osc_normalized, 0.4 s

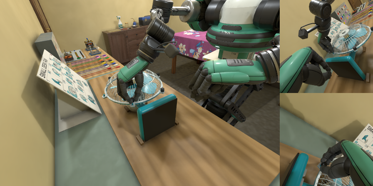R 646 42 986, 4 0 -100, 98 -18 4, 5, tips 15 36 125, 24 55 125, 6 57 126, -10 43 56, -22 42 51. L 525 196 1035, 25 -33 -91, -57 71 -41, 0, tips 15 -40 123, 17 -52 125, 6 -44 68, -10 -41 60, -21 -40 55. Base. Camera 773 372 1246, -36 -74 -57, -87 48 -9

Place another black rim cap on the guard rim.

[0.002, 0.001, -0.063, 0.000, 0.000, 0.000, 1.00, 0.000, 0.000, 0.000, 0.000, 0.000, 0.000, 0.000, 0.000, 0.000, 0.000, 0.000, 0.000, 0.000, 0.000, 0.000, 0.000, 0.000, 0.000, 0.000, 0.000, 0.000, 1.00, 0.000, 0.000, 0.000, 0.000, 0.000, 0.000, 0.000, 0.000, 0.000, 0.000, 0.000, 0.000, 0.000, 0.000, 0.000, 0.000, 0.000, 0.000]
